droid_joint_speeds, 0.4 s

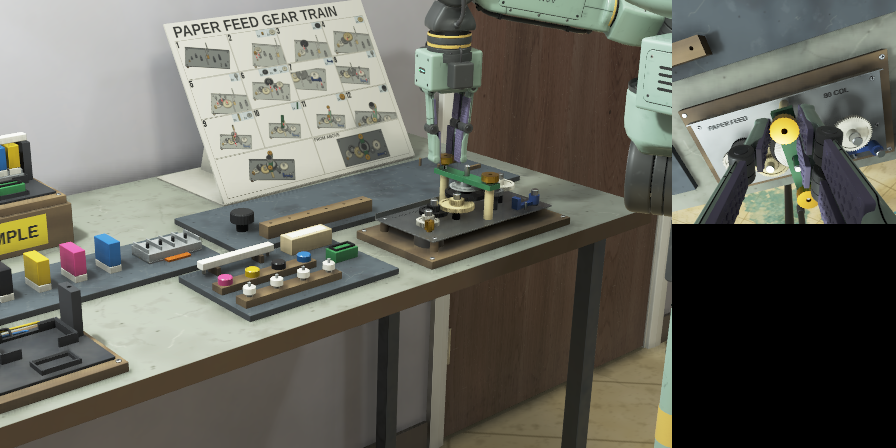R joints 62 105 -68 118 -65 101 79, 609 7 114, -1 0 -100, -29 -96 0, 23. Torso joints 552. Base. Camera -505 1156 570, 72 -61 -34, -64 -77 1

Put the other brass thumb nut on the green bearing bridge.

[0.01, -0.01, -0.02, 0.02, -0.02, -0.02, 0.00, 1.00, 0.000, 0.000, 0.000, 0.000]
